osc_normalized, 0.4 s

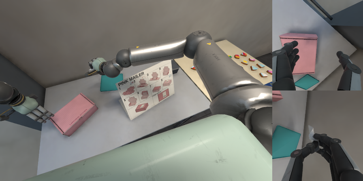R 654 78 285, 77 40 -49, 43 23 87, 0, tips 0 -7 144, 23 -2 144, 0 6 147, -23 -2 144. L 499 427 178, 10 8 -99, 81 58 13, 110, tips 0 65 145, 23 -62 147, 0 -62 147, -23 -63 147. Base. Head -17 56. Camera 123 -19 733, 53 -17 -83, -30 -96 0

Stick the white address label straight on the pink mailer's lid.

[-0.323, 0.472, -0.142, 0.091, -0.145, 0.106, 1.00, 0.000, 0.000, 0.000, 0.000, 0.000, 0.000, 0.000, 0.000, 0.000, 0.000, 0.000, 0.000, -0.001, 0.003, -0.002, 0.000, 0.000, 0.000, -0.74, 0.000, 0.000, 0.000, 0.000, 0.000, 0.000, 0.000, 0.000, 0.000, 0.000, 0.000, 0.000, 0.000, 0.000, 0.000, 0.000, 0.000]
